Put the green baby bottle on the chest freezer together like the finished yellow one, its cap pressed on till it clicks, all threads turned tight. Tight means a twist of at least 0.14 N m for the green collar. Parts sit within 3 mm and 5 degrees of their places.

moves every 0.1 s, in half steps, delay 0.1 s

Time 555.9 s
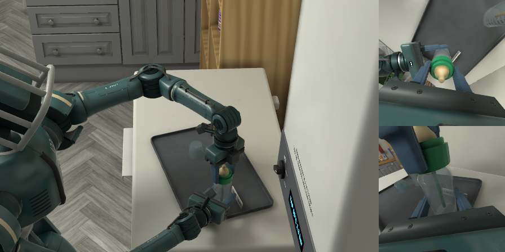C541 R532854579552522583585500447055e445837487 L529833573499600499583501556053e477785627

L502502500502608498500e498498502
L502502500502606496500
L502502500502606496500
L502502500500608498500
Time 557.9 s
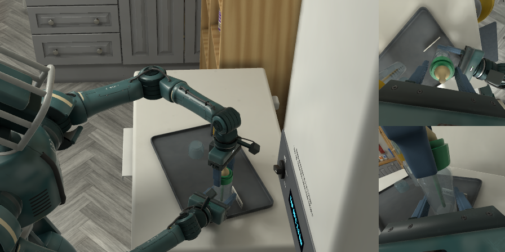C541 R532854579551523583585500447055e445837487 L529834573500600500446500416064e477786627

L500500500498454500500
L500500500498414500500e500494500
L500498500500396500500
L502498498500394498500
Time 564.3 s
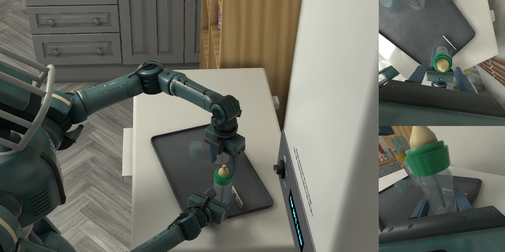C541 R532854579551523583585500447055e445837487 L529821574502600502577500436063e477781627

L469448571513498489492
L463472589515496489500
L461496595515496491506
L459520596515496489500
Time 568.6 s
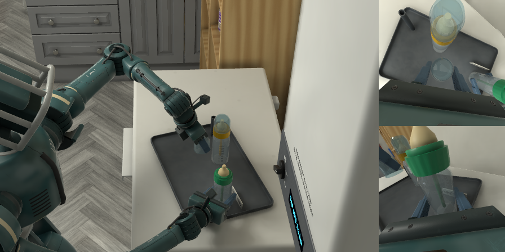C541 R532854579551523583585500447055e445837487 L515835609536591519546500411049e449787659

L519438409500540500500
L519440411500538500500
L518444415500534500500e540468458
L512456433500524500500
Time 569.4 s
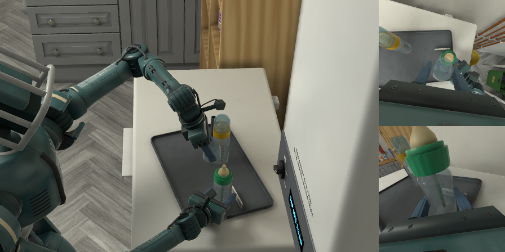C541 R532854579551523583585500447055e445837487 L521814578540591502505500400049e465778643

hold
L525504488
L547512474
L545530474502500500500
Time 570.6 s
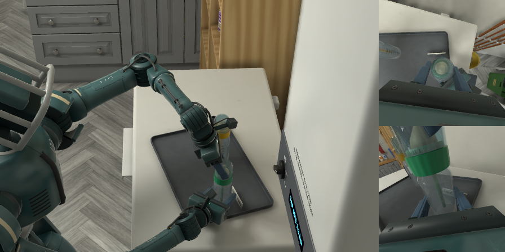C541 R532854579551523583585500447055e445837488 L530826573541591502505500400051e471782637

hold
hold
hold
hold
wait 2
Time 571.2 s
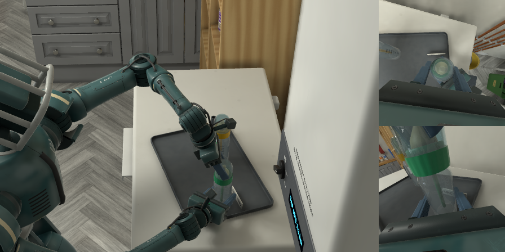C541 R532854579552522583585500447055e445837488 L530826573543590502505500400052e470782638

L502516502e500494498
L502506502e500492498
L500498500
L500492500
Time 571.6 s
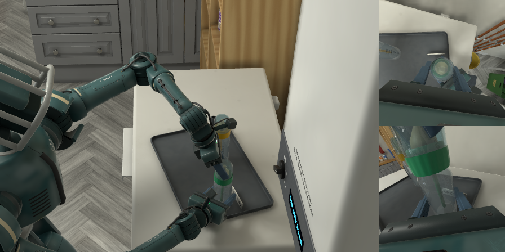C541 R532854579551523583585500447055e445837487 L530826573542591502505500400052e470781638

L500490500
hold
L498492500500502502500
hold
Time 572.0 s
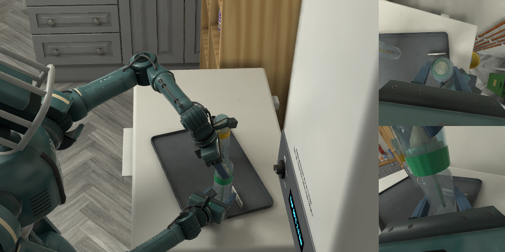C541 R532853580551523583585501447055e445837487 L530826573541591503505500400052e470781637

hold
L500502500
R500506498498500500516 L500508500500500502513
hold
L498504500
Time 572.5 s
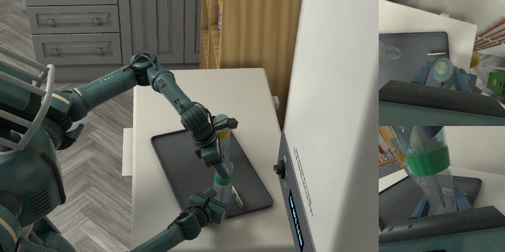C541 R532854579551523583585501447055e445837487 L530826573541591502505500400052e470781637

L498504500
R498496498 L496500500
R486492479 L488476499
R474486457 L478448498
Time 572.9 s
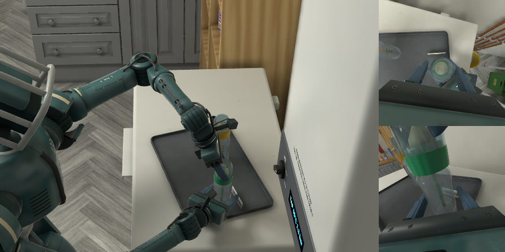C541 R532854579551523583585500447071e445837487 L530827573541591502505500400065e470781637

R465480444 L468428495
R461472442 L465422493
R460460440 L471436489
R462452438 L479454486
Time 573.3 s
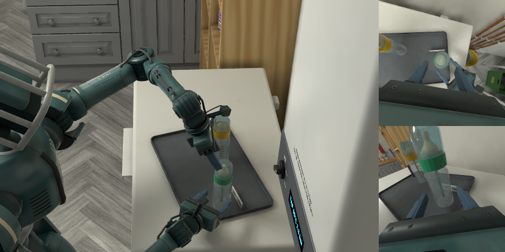C541 R525849568552523582585500447071e443839470 L524812572541591502505500400065e469776638

R469456449 L486468497
R477468468 L489480513
R489484485 L495490514e489492511
R498494496
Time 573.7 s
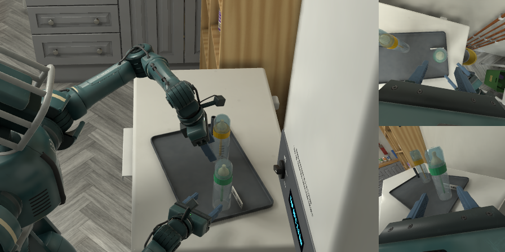C541 R518841557551523583585500447071e439838457 L520804572541591503505501400065e468773638

hold
R500500500 L500500500
hold
hold
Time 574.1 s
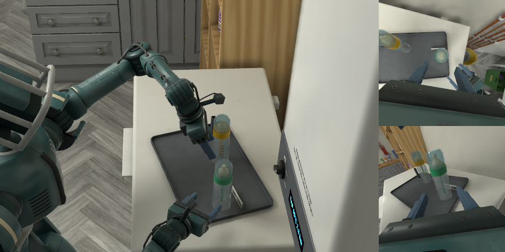C541 R518840557551523583585501447071e439838457 L520804572541591503505501400065e468772638

hold
hold
hold
hold
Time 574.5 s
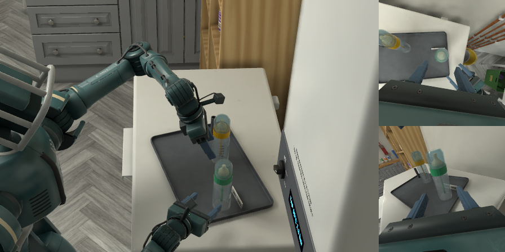C541 R518840557551523583585501447071e439838457 L520804572541591503505501400065e468772638

hold
hold
hold
hold
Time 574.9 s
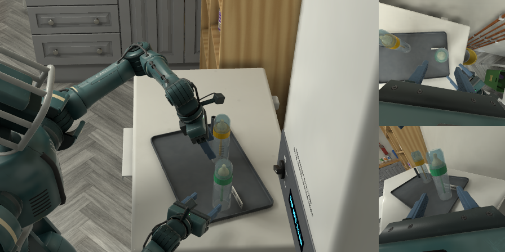C541 R518840557551523583585501447071e439838457 L520804572541591503505501400065e468772638

done
